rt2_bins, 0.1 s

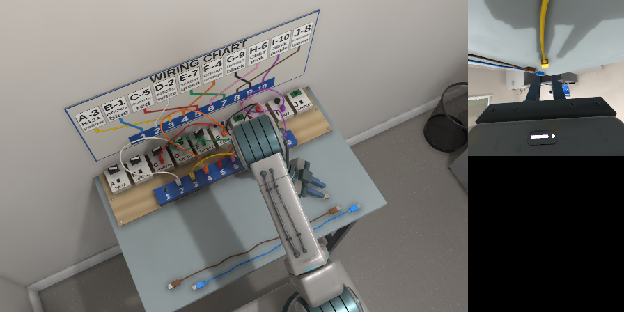R 384 -235 48, -49 -66 -57, 80 -60 0, 22. Base. Camera 41 237 1358, 39 -20 -90, -44 -90 1

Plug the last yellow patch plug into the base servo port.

0 128 128 124 128 128 128 205 128 128 128
